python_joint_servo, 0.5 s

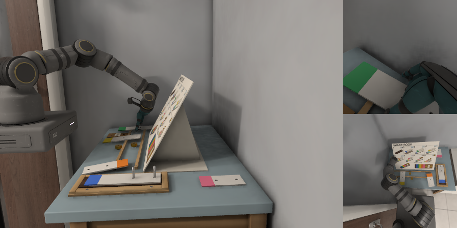R joints -57 70 -40 74 -94 -73 85, 397 352 795, -33 -7 -94, -2 100 -6, 58, tips 12 -7 104, 13 91 103, 5 37 62. Torso joints 557. Base. Camera 531 -842 1101, 3 98 -20, 100 -3 -3
arm.servo_j([-0.995, 1.226, -0.697, 1.289, -1.636, -1.266, 1.481])
arm.gripper.move(0.058)
arm.move_thumb(0.012, -0.007, 0.104)
arm.move_index(0.013, 0.091, 0.103)
arm.move_middle(0.005, 0.037, 0.062)
torso.move(0.557)
base.move(0.000, 0.000, 0.000)

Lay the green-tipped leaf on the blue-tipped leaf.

arm.servo_j([-0.964, 1.217, -0.675, 1.299, -1.610, -1.292, 1.408])
arm.gripper.move(0.056)
arm.move_index(0.013, 0.086, 0.105)
base.move(0.000, 0.000, -0.001)
